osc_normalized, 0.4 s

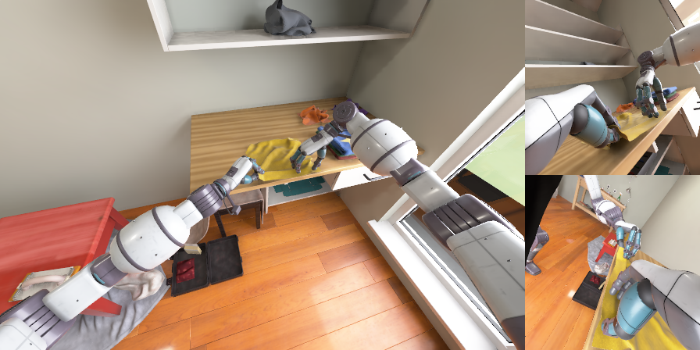R 781 -192 823, -4 5 -100, -19 98 5, 54, tips 21 21 153, 30 96 155, 6 96 155. L 730 16 844, 53 -53 -66, -65 24 -72, 0, tips 21 -48 154, 32 -63 155, 5 -58 154. Base. Head 0 46. Camera 228 0 1351, 69 0 -72, 0 -100 0

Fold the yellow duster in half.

[-0.006, -0.011, 0.000, 0.000, 0.000, 0.000, -0.02, 0.001, -0.006, 0.000, 0.000, 0.000, 0.000, 0.000, 0.000, 0.000, -0.009, -0.002, -0.001, 0.000, 0.000, 0.000, 1.00, 0.000, 0.000, 0.000, 0.000, 0.000, 0.000, 0.000, 0.000, 0.000, 0.000, 0.000, 0.000, 0.000, 0.000]
